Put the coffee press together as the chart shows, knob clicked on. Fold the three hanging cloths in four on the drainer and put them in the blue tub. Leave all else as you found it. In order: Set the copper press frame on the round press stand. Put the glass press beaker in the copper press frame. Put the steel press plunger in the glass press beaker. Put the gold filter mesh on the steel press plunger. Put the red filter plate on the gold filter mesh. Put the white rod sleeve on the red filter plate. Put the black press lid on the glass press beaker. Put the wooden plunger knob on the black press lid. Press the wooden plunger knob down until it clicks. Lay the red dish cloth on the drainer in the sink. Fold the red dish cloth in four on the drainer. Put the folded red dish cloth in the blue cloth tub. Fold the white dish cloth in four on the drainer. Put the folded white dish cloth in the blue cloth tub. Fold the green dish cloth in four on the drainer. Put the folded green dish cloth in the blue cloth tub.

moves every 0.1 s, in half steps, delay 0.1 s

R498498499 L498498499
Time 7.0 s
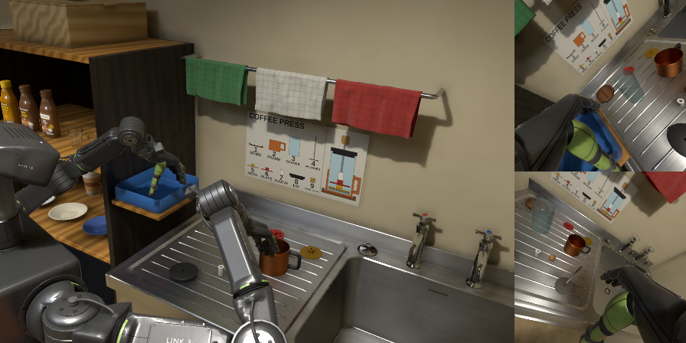C524 R499649467499600500567501574096t515488623i521606624m504606625r487607622l472604602e507638386 L437649560500600500433500426096t515512623i521394624m504394625r487393622l472396602e357642551

R498492499 L498492499
R498478499e499482502 L498478499e501480498
R496462499e500464500 L496462499e500464500
R496452499e501458503 L496452499e502456501
R499454497e501460503 L496454499e503460499
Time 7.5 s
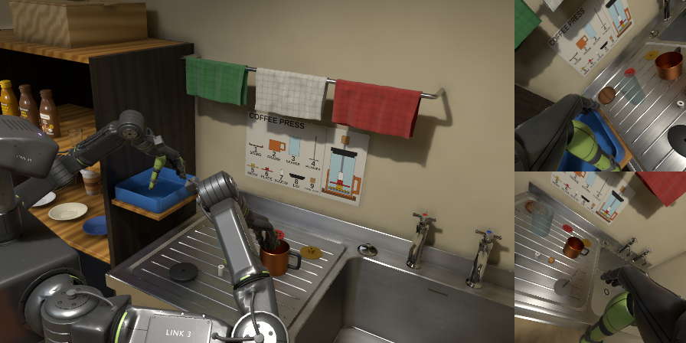C524 R499644467499600500568501574096t515488623i521606624m504606625r487607622l472604602e507634386 L437644560500600500433499426096t515512623i521394624m504394625r487393622l472396602e357638551

R498460499e501460498 L498460499e500460500
R498476499e500470496 L499478497e500472500
Re500490500
hold
hold
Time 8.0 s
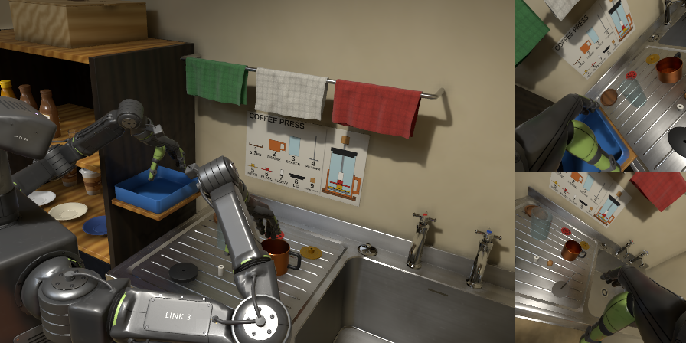C524 R500637467499600500567501574096t515488623i521606624m504606625r487607622l472604602e507626386 L437637559500600500433499426096t515512623i521394624m504394625r487393622l472396602e357629551

hold
L498496499
B501498499
B506491494
B514481488
B522470481
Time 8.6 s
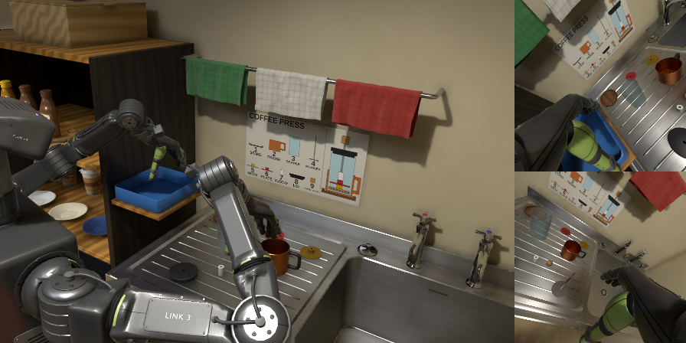C524 R501636465500600499568500573096t515488623i521606624m504606625r487607622l472604602e511626384 L440637559500600499432500427096t515512623i521394624m504394625r487393622l472396602e364629550

B528461476
R513504494 B531454472
B534450469
B534450469
B533451470
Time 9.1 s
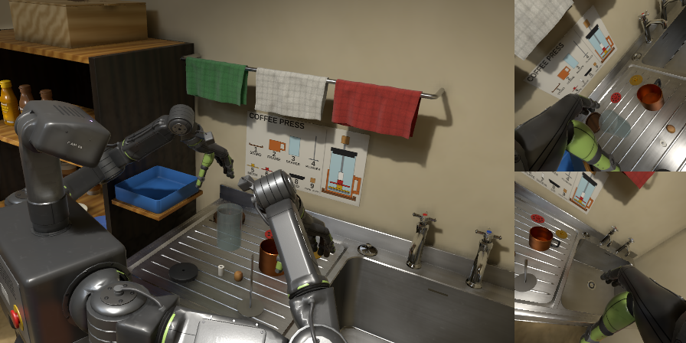C524 R536637448499600500576501565096t515488623i521606624m504606625r487607622l472604602e535626365 L484637547499600500425499434096t515512623i521394624m504394625r487393622l472396602e407629547

B531455472
B527462476
B521470481
B515479487
B507489493
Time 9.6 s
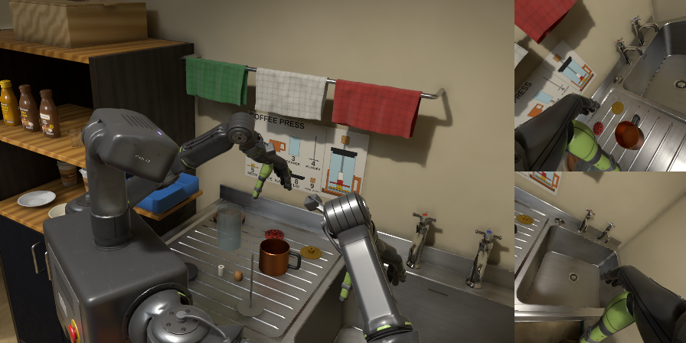C524 R562637429499600500581501558096t515488623i521606624m504606625r487607622l472604602e553626349 L520637532499600500419499441096t515512623i521394624m504394625r487393622l472396602e440629540

hold
hold
hold
hold
hold
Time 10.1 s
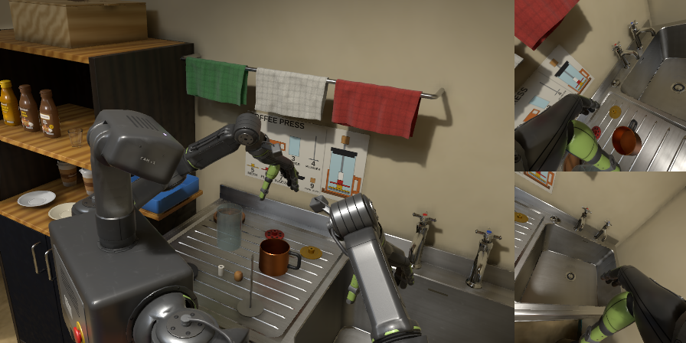C524 R562636428500600500581500558096t515488623i521606624m504606625r487607622l472604602e553626348 L520637532500600500419500442096t515512623i521394624m504394625r487393622l472396602e441629540

hold
hold
hold
L493496502
L496498500
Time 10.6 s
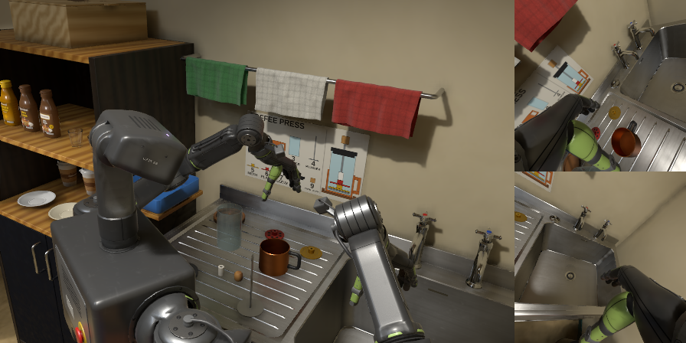C524 R563637428499600500582501558096t515488623i521606624m504606625r487607622l472604602e553626347 L522637531500600500419499442096t515512623i521394624m504394625r487393622l472396602e442629540

L499510504500498500500
L499528508500494500500
L497542514500490500500
L495552519500488500500
L496560522501488498500
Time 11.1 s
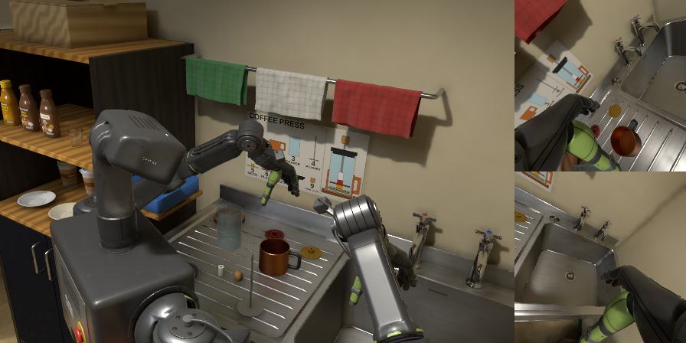C524 R563637428499600500582501558096t515488623i521606624m504606625r487607622l472604602e553626347 L521644534499600500422499438096t515512623i521394624m504394625r487393622l472396602e439634540

L495568524501486498500
L494572526500484500500
L495572524500484500500
L497572518500488500500
L498572512501492498500
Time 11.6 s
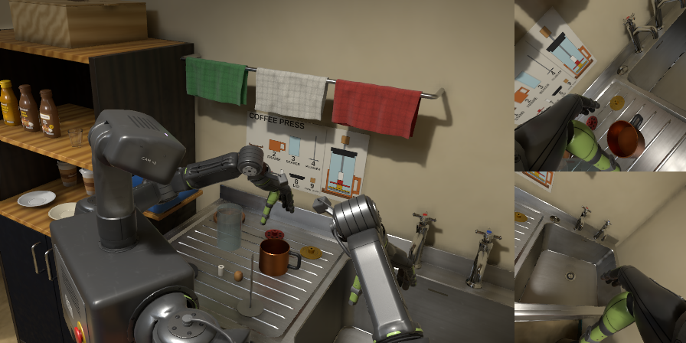C524 R563637428499600500582501558096t515488623i521606624m504606625r487607622l472604602e553626347 L521664541500600500431500427096t515512623i521394624m504394625r487393622l472396602e434644540

L497564507e484524498
L497554503
L498542499
L498534499
L498520499
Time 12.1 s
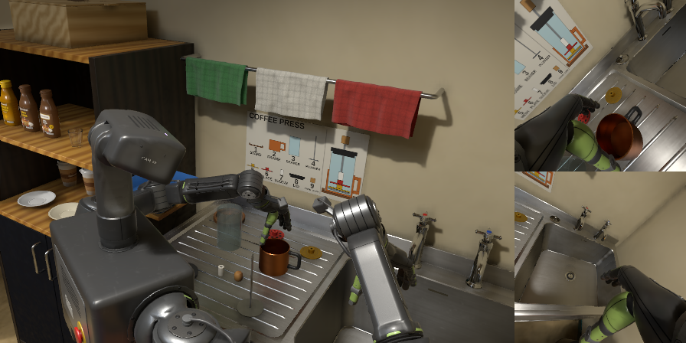C524 R563637428499600500582501558096t515488623i521606624m504606625r487607622l472604602e553626347 L520679542500600500433500426096t515512623i521394624m504394625r487393622l472396602e431649540

L498506499
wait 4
L496496499
hold
L496496499
hold
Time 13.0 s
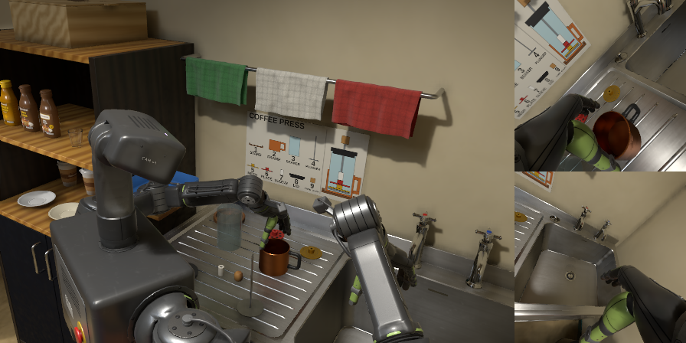C524 R563637428499600500582501558096t515488623i521606624m504606625r487607622l472604602e553626347 L520681542500600500433500426096t515512623i521394624m504394625r487393622l472396602e430650539

hold
L500514500
L502530501
L503538499497500501500
L500536500
L498534499
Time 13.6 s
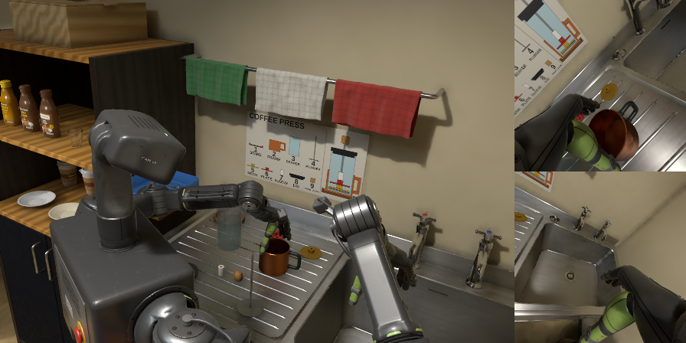C524 R563637428499600500582501558096t515488623i521606624m504606625r487607622l472604602e553626347 L521688542500600499433499426096t515512623i521394624m504394625r487393622l472396602e430653539

L498528499
L498516499
hold
hold
Lt500498501i500502501
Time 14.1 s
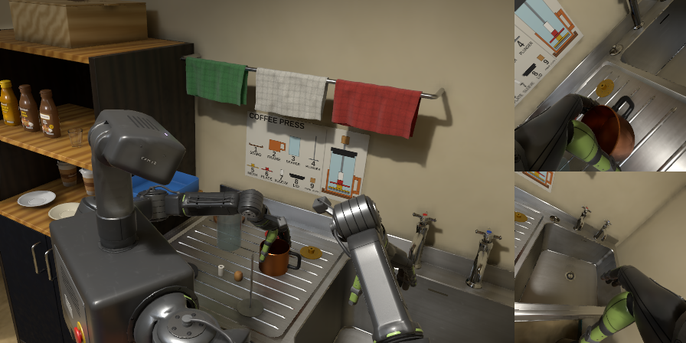C524 R563637428499600500582501558096t515488623i521606624m504606625r487607622l472604602e553626347 L521693542500600499433499426096t515514622i521393624m504394625r487393622l472396602e430655538

Lm500506500r500506500l500504502
Lm500512500r500512500l500509505
Li500501500m500512500r500512500
Lt500493502m500500501r500502500l500502501
Lt500485504i500505502m500499500
Lt500477504i499509503m500503500
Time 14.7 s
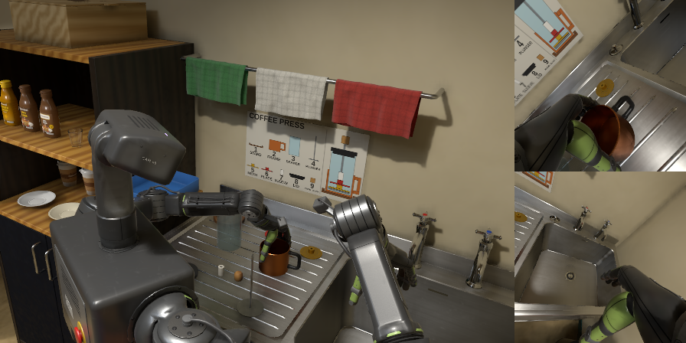C524 R563637428499600500582501558096t515488623i521606624m504606625r487607622l472604602e553626347 L521693542500600499433499426096t515510624i521394624m504400626r487403622l472403606e430655538

Lt500474504i499513504m500507500
Lt500477503i499516504m500508500
hold
hold
Lm501508500
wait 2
L497482501
L497462501502498501500
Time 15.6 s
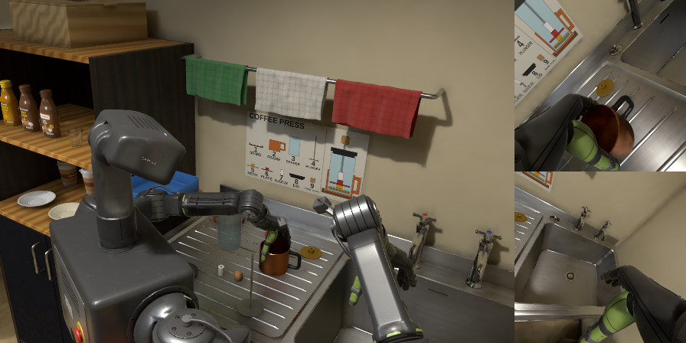C524 R563637428499600500582501558096t515488623i521606624m504606625r487607622l472604602e553626348 L521693542500600499433499426092t515506624i522396625m504401625r487402622l472402606e430655538

L498440499
L497426497501498498500e512466509
L499414497501496498500
L498412499
L498412499500498500500
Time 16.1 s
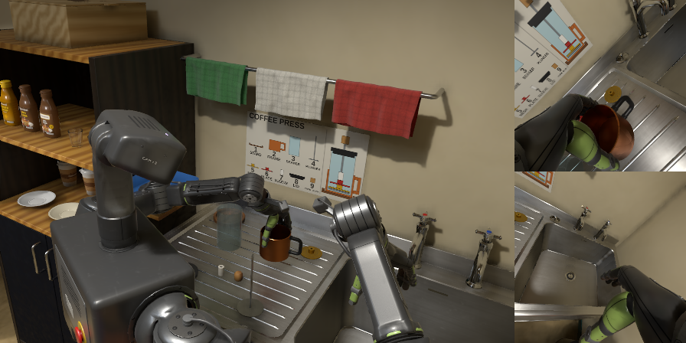C524 R563637428499600500582501558096t515488623i521606624m504606625r487607622l472604602e553626347 L521675542500600500435500424092t515506624i522396625m504401625r487402622l472402606e433646540

L497412503500496500500
L490416515500496500500
L480424529500494500500
L470442549502488501500
L463462563500484500500
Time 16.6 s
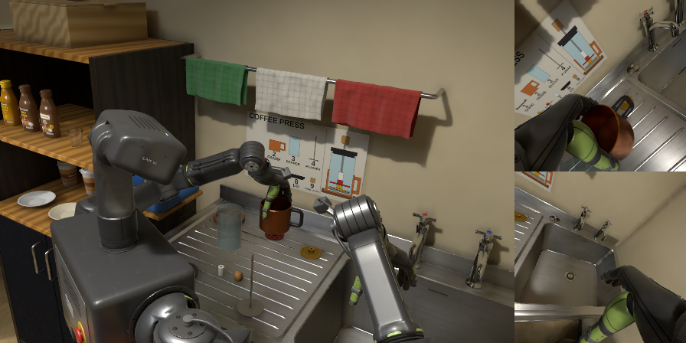C524 R563637428499600500582501558096t515488623i521606624m504606625r487607622l472604602e553626347 L518654547500600500439500421092t515506624i522396625m504401625r487402622l472402606e435637541

L459480572500484500500e471484508
L458492574500486500500e465490508
L458496574501486498500e467492507
L458498574501484498500t500481503m500509501
L458496574502484501500
